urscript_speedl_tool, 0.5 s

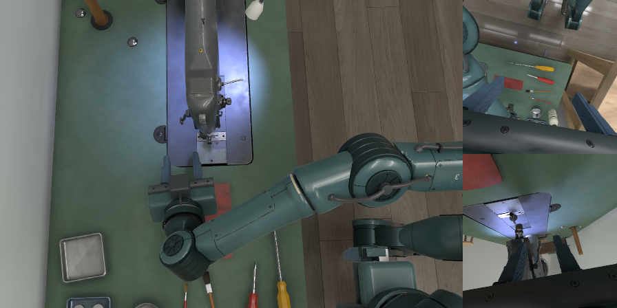R -95 783 161, -11 57 81, -99 0 -14, 43. L 149 534 -67, 0 100 0, 4 0 -100, 110. Camera 881, 0 98 22, 100 0 0

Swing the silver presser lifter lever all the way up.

speedl(in_tool([-0.014, -0.007, 0.057, 0.00, -0.28, -0.01]), a=5) # right
rq_move(216) # right
speedl(in_tool([0.000, 0.000, 0.000, 0.00, 0.00, 0.00]), a=5) # left
rq_move(0) # left
